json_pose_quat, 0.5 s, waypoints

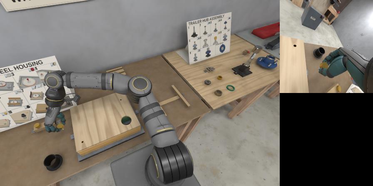R 391 335 929, 0 0 -100, -64 77 0, 18, tips 13 24 104, 17 54 106, 3 54 105. Base. Camera 9 128 1484, 57 -26 -78, -41 -91 0
{"arm": {"position": [0.391, 0.335, 0.929], "rotation": [0.001, -0.342, 0.940, 0.001], "gripper": 0.018, "thumb": [0.013, 0.024, 0.104], "index": [0.017, 0.054, 0.106], "middle": [0.003, 0.054, 0.105]}, "base": [0.000, 0.000, 0.000]}

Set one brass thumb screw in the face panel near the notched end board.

{"arm": {"position": [0.324, 0.286, 0.940], "rotation": [-0.003, -0.546, 0.838, 0.001], "gripper": 0.003, "thumb": [0.015, 0.039, 0.100], "index": [0.017, 0.043, 0.102], "middle": [0.004, 0.050, 0.103]}}
